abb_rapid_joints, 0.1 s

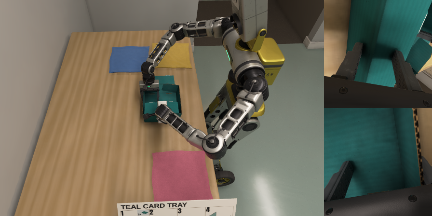R joints 71 26 -94 76 88 -63 -40, 489 -71 16, -2 26 -97, 100 -2 -3, 81. L joints 65 46 -84 99 98 -54 41, 430 80 82, -1 -60 -80, -2 -80 60, 47. Torso joints 434. Base. Camera 484 865 1128, -4 -61 -79, -100 7 0
T_ROB_R: MoveAbsJ [71.5,25.7,-94.3,76.0,87.6,-63.3,-40.0], vmax, fine, tool0;
T_ROB_R: g_MoveTo 80.8;
T_ROB_L: MoveAbsJ [65.2,46.1,-83.7,99.3,98.4,-53.6,41.3], vmax, fine, tool0;
T_ROB_L: g_MoveTo 46.7;
Set_torso [434.2];
Set_base [0.0,0.0,0.0];

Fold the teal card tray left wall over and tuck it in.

T_ROB_R: MoveAbsJ [70.6,25.7,-95.0,76.3,85.7,-61.3,-39.2], vmax, fine, tool0;
T_ROB_R: g_MoveTo 80.4;
T_ROB_L: MoveAbsJ [66.3,45.0,-84.6,99.0,96.8,-54.9,43.4], vmax, fine, tool0;
T_ROB_L: g_MoveTo 46.2;
